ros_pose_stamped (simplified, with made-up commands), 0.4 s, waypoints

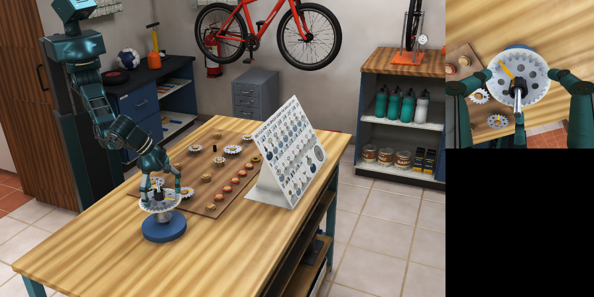R 674 -6 148, 1 0 -100, -44 -90 0, 109, tips 0 -62 153, 54 31 153, -55 32 153. Base. Camera 1751 -420 849, -76 47 -45, 56 83 -7
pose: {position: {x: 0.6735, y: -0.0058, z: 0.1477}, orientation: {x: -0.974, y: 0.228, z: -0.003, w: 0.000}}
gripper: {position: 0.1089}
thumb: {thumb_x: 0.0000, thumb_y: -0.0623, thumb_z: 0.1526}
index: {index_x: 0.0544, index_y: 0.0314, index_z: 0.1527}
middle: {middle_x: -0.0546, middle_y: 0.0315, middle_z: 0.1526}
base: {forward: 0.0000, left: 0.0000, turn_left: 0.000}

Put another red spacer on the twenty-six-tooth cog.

pose: {position: {x: 0.6752, y: 0.0043, z: 0.2175}, orientation: {x: -0.972, y: 0.237, z: 0.002, w: 0.001}}
gripper: {position: 0.0778}
thumb: {thumb_x: 0.0000, thumb_y: -0.0510, thumb_z: 0.1526}
index: {index_x: 0.0381, index_y: 0.0217, index_z: 0.1527}
middle: {middle_x: -0.0382, middle_y: 0.0218, middle_z: 0.1526}
